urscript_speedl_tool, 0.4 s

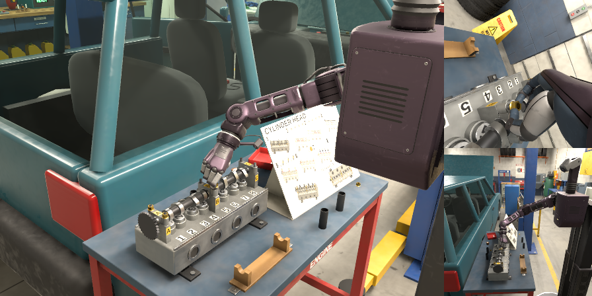R -14 581 1027, -30 95 5, -28 -3 -96, 4, tips 15 26 91, 16 48 91, 6 37 56, -9 35 49, -18 34 45. Base. Camera 1559, 1 41 91, 100 -2 0

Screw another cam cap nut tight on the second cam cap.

speedl(in_tool([0.002, -0.001, 0.006, 0.15, 0.01, 0.49]), a=5)
rq_move(255)
set_thumb([0.000, 0.000, 0.000])
set_index([0.000, 0.000, 0.000])
set_middle([0.000, 0.000, 0.000])
set_ring([0.000, 0.000, 0.000])
set_little([0.000, 0.000, 0.000])
set_base([0.000, 0.000, 0.000])
